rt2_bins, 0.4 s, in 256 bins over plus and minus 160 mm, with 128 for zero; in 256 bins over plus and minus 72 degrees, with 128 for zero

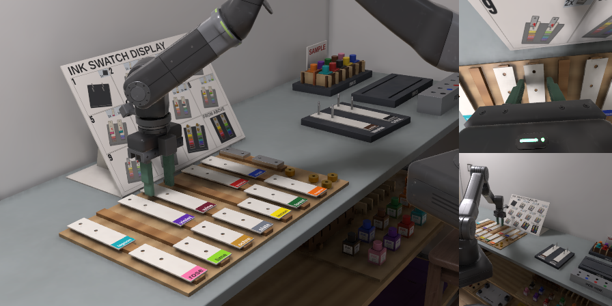R 478 503 34, 0 0 -100, 38 -93 0, 47. Base. Camera -626 911 566, 82 -43 -37, -48 -88 -4

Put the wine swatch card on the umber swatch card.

0 128 128 124 128 128 128 147 128 128 128
